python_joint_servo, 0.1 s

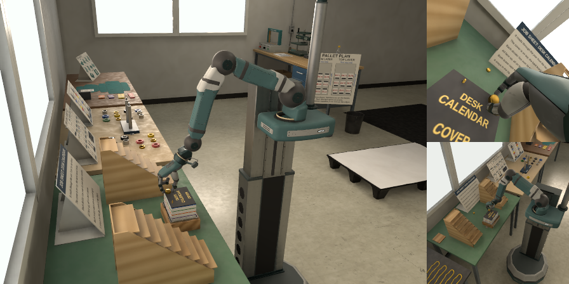R joints 95 59 106 -22 0, 31 -550 961, 0 0 -100, -8 -100 0, 13, tips 17 27 124, 15 66 126, 7 45 70. Torso joints 878. Base. Camera 1361 -820 1750, -87 31 -38, 33 94 2
arm.servo_j([1.652, 1.034, 1.851, -0.385, 0.004])
arm.gripper.move(0.013)
arm.move_thumb(0.017, 0.027, 0.124)
arm.move_index(0.015, 0.066, 0.126)
arm.move_middle(0.007, 0.045, 0.070)
torso.move(0.878)
base.move(0.000, 0.000, 0.000)

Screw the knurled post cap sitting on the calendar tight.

arm.gripper.move(0.014)
arm.move_thumb(0.007, 0.027, 0.124)
arm.move_index(0.024, 0.066, 0.126)
arm.move_middle(0.007, 0.045, 0.069)
